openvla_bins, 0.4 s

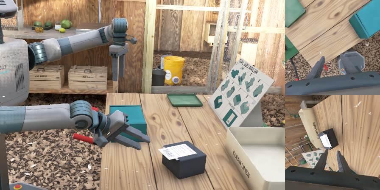R -2 164 1173, 71 40 57, -68 58 45, 36. L -124 -93 1736, -5 94 33, -36 29 -89, 64. Base. Camera 1510, 5 -94 -33

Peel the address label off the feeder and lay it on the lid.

143 139 115 92 114 85 72 128 128 128 128 128 128 127 128 128 128
